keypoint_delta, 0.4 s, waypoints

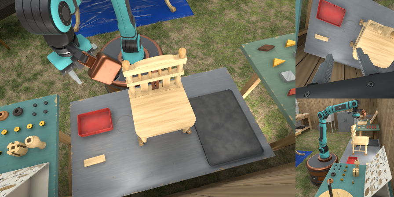R -232 455 334, 0 100 0, 68 0 73, 48. Base. Camera 970, -5 88 46, 100 6 0

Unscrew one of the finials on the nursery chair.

R500500500 B473508639
